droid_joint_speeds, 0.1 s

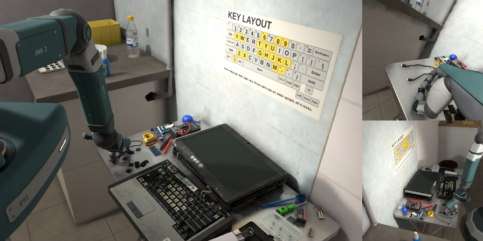R joints -83 85 85 -31 25, 103 575 -5, -23 14 -96, 45 90 3, 7, tips 18 30 105, 18 60 108, 7 43 74. Torso joints 753. Base. Camera 387 -313 695, -4 86 -51, 100 5 0

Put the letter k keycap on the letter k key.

[-0.01, -0.04, 0.12, -0.09, 0.01, 0.96, 0.000, 0.000, 0.000, 0.000, 0.000, 0.000, 0.000, 0.000, 0.000, 0.000, 0.000, 0.000, 0.00]
